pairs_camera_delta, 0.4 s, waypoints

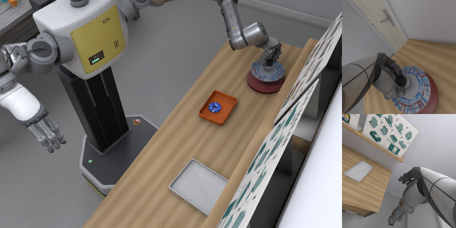R -330 40 879, 7 62 79, 73 51 -46, 104, tips 9 -10 133, 25 112 135, 7 113 135, -11 113 131. L 442 -237 1498, 8 62 78, -79 52 -33, 39, tips 14 -23 134, 25 -78 135, 7 -78 135, -11 -79 132. Base. Camera 1187, -7 -62 -78

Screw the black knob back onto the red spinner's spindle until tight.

R: position x=+0 y=+0 z=+0 | L: position x=+1 y=+1 z=+0 rotation rx=+0.2 ry=-0.1 rz=+0.2 grip=-7 thumb thumb_x=+1 thumb_y=-5 thumb_z=+0 index index_x=+0 index_y=+6 index_z=+0 middle middle_x=+0 middle_y=+5 middle_z=+0 ring ring_x=+0 ring_y=+6 ring_z=+0 | base forward=+0 left=+0 turn_left=+0.0
